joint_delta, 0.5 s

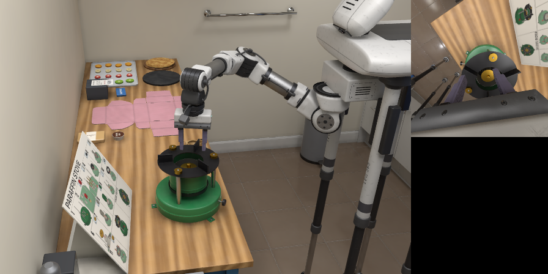R joints 34 117 -85 86 -64 96 160, 755 128 1063, 1 0 -100, 97 -24 1, 60. Torso joints 587. Base. Camera 953 1335 1768, -17 -86 -48, -98 19 1

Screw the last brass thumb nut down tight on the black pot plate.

R542508552576520510551500 T499 B500500500
